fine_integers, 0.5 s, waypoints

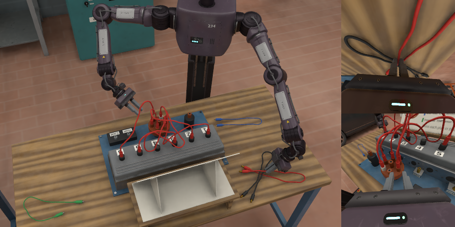R 417 -299 151, 37 79 -49, 90 -43 -1, 23. L 612 380 15, 12 -48 -87, 97 24 0, 5. Base. Camera 1649 -6 1590, -65 -7 -76, -11 99 1
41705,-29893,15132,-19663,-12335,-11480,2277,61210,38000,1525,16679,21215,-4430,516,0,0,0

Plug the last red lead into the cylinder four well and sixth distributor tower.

41716,-29904,15118,-19662,-12334,-11482,2277,61262,37947,2449,16411,20856,-4773,28,-5,-3,-1
